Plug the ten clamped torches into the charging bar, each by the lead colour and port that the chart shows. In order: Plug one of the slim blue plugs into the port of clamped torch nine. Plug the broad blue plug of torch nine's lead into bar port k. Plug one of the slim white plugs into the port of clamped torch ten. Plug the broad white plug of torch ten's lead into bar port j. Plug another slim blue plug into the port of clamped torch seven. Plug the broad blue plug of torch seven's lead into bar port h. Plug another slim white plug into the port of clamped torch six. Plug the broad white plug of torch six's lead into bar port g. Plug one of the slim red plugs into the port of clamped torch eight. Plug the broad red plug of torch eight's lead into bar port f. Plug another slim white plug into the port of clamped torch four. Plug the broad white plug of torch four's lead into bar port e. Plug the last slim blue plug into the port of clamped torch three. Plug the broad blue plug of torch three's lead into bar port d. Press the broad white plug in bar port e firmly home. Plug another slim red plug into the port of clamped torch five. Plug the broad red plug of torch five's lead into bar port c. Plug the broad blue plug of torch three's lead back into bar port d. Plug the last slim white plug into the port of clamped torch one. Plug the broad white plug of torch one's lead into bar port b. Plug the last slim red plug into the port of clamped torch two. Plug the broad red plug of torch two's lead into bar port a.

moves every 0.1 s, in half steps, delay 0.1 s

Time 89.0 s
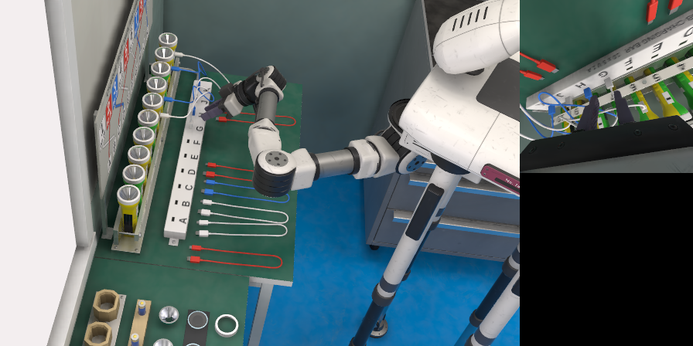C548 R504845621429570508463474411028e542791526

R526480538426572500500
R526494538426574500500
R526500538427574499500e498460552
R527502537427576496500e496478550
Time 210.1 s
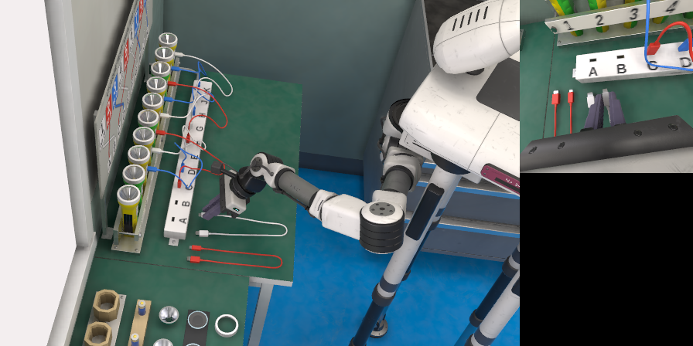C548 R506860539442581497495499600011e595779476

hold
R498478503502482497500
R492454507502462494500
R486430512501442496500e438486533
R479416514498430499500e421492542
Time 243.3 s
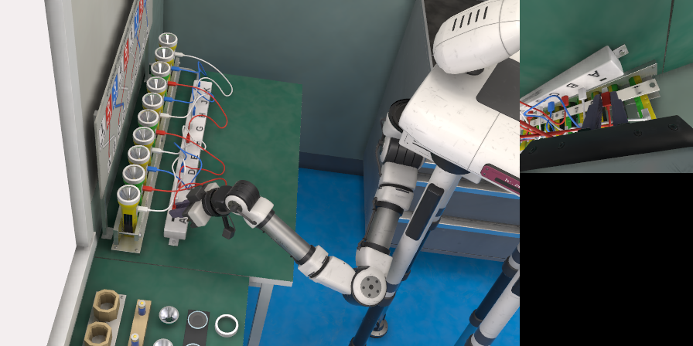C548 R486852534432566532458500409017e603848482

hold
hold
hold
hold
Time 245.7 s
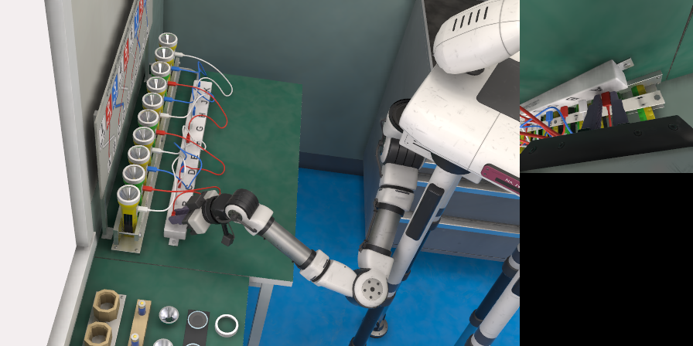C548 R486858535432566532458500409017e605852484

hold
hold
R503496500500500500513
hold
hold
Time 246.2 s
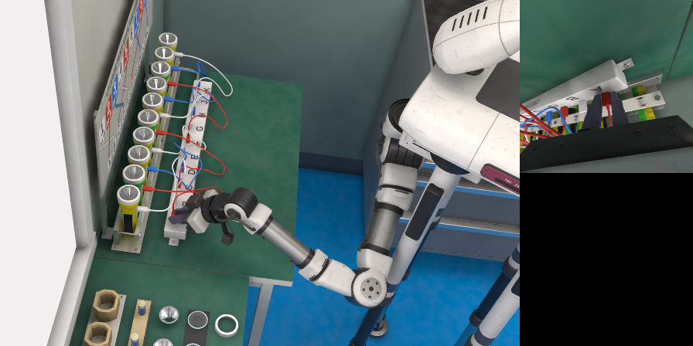C548 R486858535433567531458500409017e604850484

hold
R500500500
hold
R508492496
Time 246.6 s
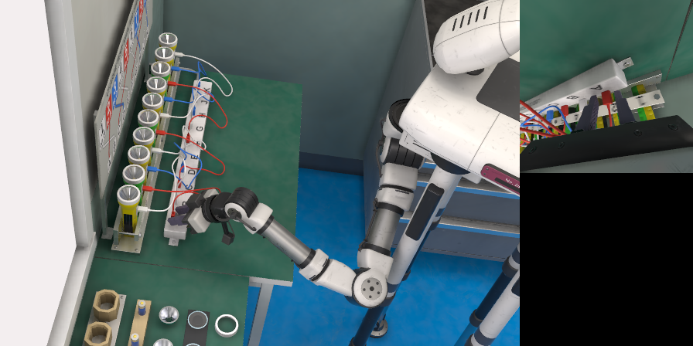C548 R486858535433567531458500409030e604850484

R523480490
R538462487
R549446493
R555432505500498500500e517498495
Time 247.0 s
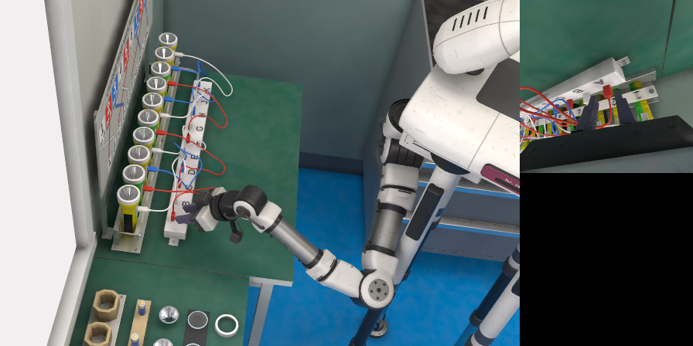C548 R493850532432567531458500409030e609848481

R554424515500496500500e502502501
R553422526500496500510e493486492
R551426542500494500500
R544444560498492499500
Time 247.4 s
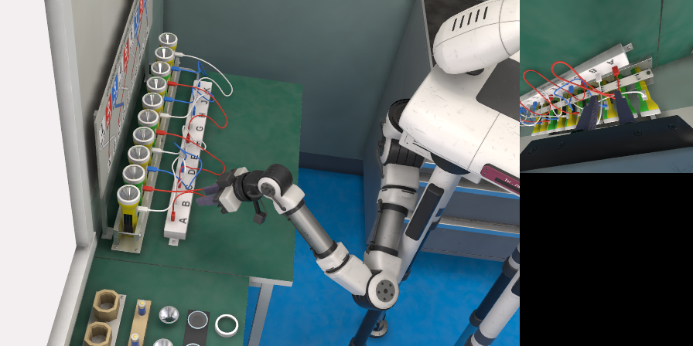C548 R504835536431567529461500408030e609847480

R534468580498490499500
R524484593500488500500
R520490597500488500500
R519492596500488500500
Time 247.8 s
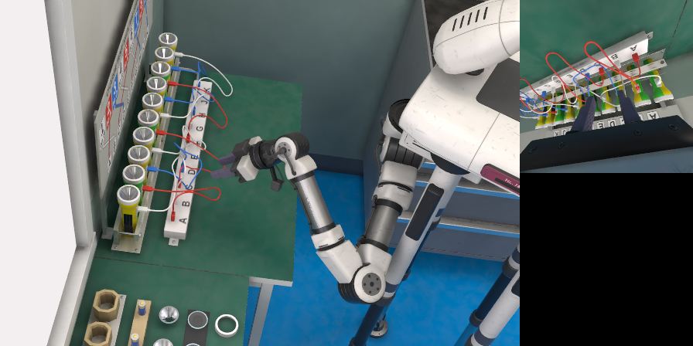C548 R512828557429567522470499405040e594838480

R518494593500488500500
R515496581500488500500
R511496560500492500500
R506496535502496501500
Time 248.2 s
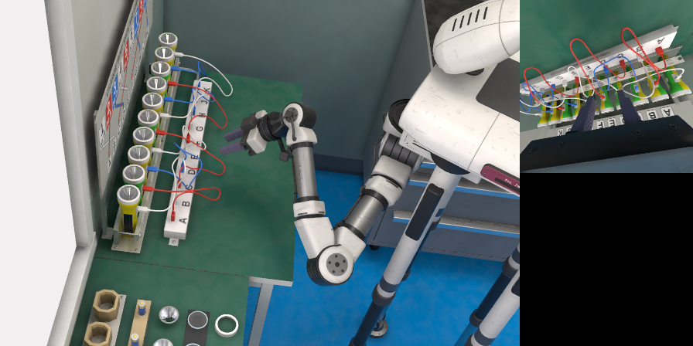C548 R515827574428567516478499403040e576832488

R503498512
R500500503
hold
hold
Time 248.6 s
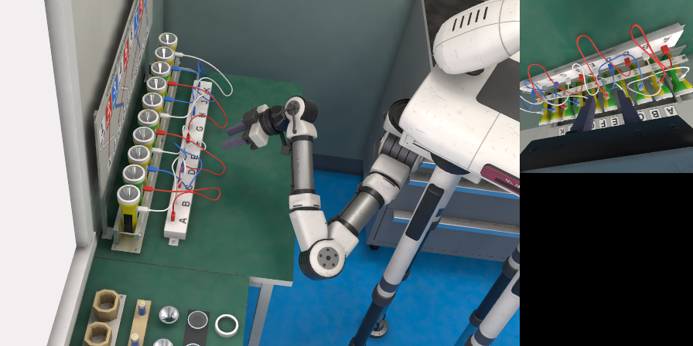C548 R516827576427567516478500402040e574831489

hold
hold
hold
hold
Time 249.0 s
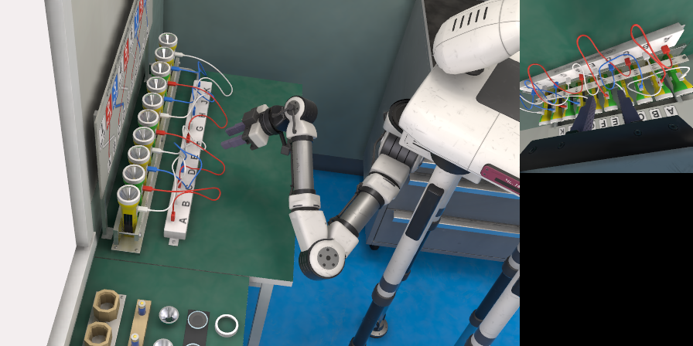C548 R516827576427567516478500402040e574831489

hold
hold
hold
hold
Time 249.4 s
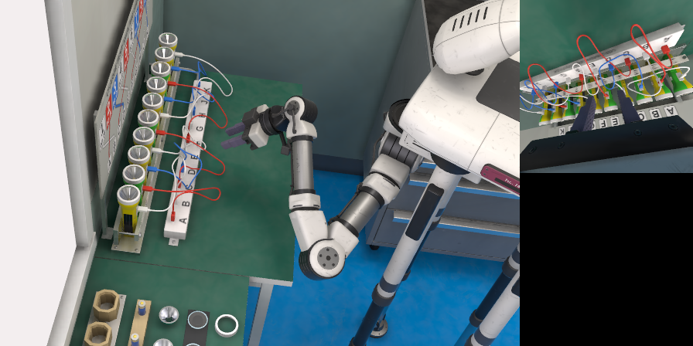C548 R516827576427567516478500402040e574831489

done
